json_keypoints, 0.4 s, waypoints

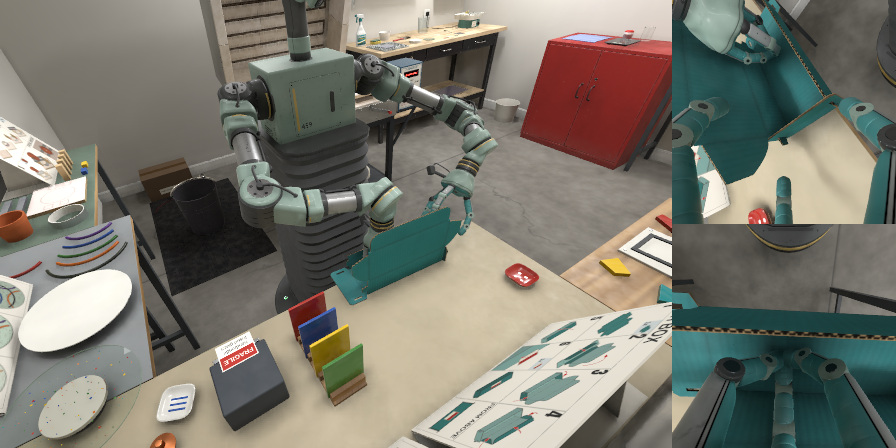R 483 -33 876, 1 0 -100, 51 86 1, 0, tips 0 -7 145, 5 2 145, -4 2 145. L 489 167 960, 20 -72 -67, -93 8 -37, 120, tips 0 68 146, 59 -34 146, -59 -34 147. Base. Camera 987 -421 1549, -69 35 -63, 50 86 -7
{"right": {"points": [481.3, -33.4, 996.2, 478.0, -41.8, 876.1, 488.2, -24.6, 876.3], "thumb": [0.0, -6.7, 145.1], "index": [5.5, 1.7, 145.3], "middle": [-4.4, 2.2, 145.4]}, "left": {"points": [464.2, 253.0, 1040.0, 423.9, 172.9, 934.0, 553.2, 161.4, 985.6], "thumb": [0.0, 68.0, 146.5], "index": [58.8, -33.8, 146.4], "middle": [-58.6, -34.1, 146.6]}, "base": [0.0, 0.0, 0.000]}

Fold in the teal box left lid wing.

{"right": {"points": [478.7, -35.5, 980.0, 464.6, -60.8, 860.0, 493.6, -11.4, 859.9], "thumb": [0.0, 18.1, 128.0], "index": [-26.5, -15.4, 117.3], "middle": [27.5, -15.8, 116.3]}, "left": {"points": [507.9, 241.0, 1076.6, 452.7, 170.4, 970.5, 577.3, 133.7, 1022.3], "thumb": [0.0, 68.3, 146.2], "index": [58.5, -34.2, 146.2], "middle": [-58.5, -33.9, 146.3]}, "base": [0.0, -0.1, 0.000]}
